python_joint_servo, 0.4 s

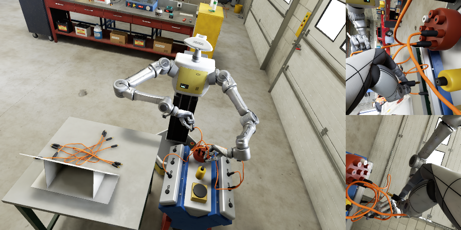R joints 62 54 -66 131 64 -20 -61, 557 52 275, 67 62 -39, -68 73 0, 0, tips 17 40 133, 18 60 135, 7 49 67, -11 46 60. L joints 54 46 -33 75 121 -85 -130, 702 174 173, 40 -65 -65, 83 56 -5, 0, tips 17 -39 134, 18 -59 135, 7 -48 68, -11 -47 60. Torso joints 775. Base. Camera 1508 -79 1200, -75 -1 -66, -13 98 14
right.servo_j([1.088, 0.947, -1.149, 2.283, 1.120, -0.357, -1.064])
right.gripper.move(0.000)
right.move_thumb(0.017, 0.040, 0.133)
right.move_index(0.018, 0.060, 0.135)
right.move_middle(0.007, 0.049, 0.067)
right.move_ring(-0.011, 0.046, 0.060)
left.servo_j([0.940, 0.797, -0.569, 1.307, 2.111, -1.487, -2.269])
left.gripper.move(0.000)
left.move_thumb(0.017, -0.039, 0.134)
left.move_index(0.018, -0.059, 0.135)
left.move_middle(0.007, -0.048, 0.068)
left.move_ring(-0.011, -0.047, 0.060)
torso.move(0.775)
base.move(0.000, 0.000, 0.000)

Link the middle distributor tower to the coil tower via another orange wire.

right.servo_j([0.722, 0.540, -1.013, 2.213, 0.440, -0.551, -0.957])
right.move_thumb(0.022, 0.071, 0.118)
right.move_index(0.024, 0.029, 0.118)
right.move_ring(-0.011, 0.045, 0.061)
left.servo_j([0.923, 0.793, -0.594, 1.299, 2.098, -1.458, -2.324])
left.move_thumb(0.021, -0.073, 0.117)
left.move_index(0.024, -0.026, 0.117)
torso.move(0.774)
